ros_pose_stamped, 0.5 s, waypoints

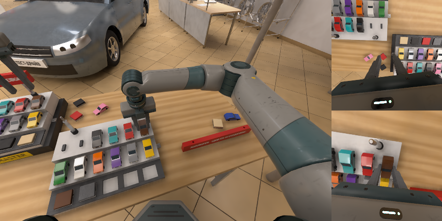R 489 110 85, 5 1 -100, 29 -96 0, 37. L 505 522 304, 0 0 -100, -46 89 0, 42. Base. Head 0 48. Camera 134 1 596, 67 0 -75, 0 -100 0
right_pose: {position: {x: 0.4889, y: 0.1097, z: 0.0852}, orientation: {x: -0.989, y: -0.148, z: -0.025, w: 0.003}}
right_gripper: {position: 0.0374}
left_pose: {position: {x: 0.5049, y: 0.5218, z: 0.3039}, orientation: {x: 0.238, y: -0.971, z: -0.001, w: 0.001}}
left_gripper: {position: 0.0419}
base: {forward: 0.0000, left: 0.0000, turn_left: 0.000}
head: {pan: 0.001, tilt: 0.837}

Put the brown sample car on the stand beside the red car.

right_pose: {position: {x: 0.4918, y: 0.1062, z: 0.0844}, orientation: {x: -0.987, y: -0.156, z: -0.029, w: 0.001}}
right_gripper: {position: 0.0000}
left_pose: {position: {x: 0.5049, y: 0.5228, z: 0.3033}, orientation: {x: 0.238, y: -0.971, z: 0.000, w: 0.002}}
base: {forward: -0.0002, left: 0.0001, turn_left: 0.001}
head: {pan: -0.002, tilt: 0.837}
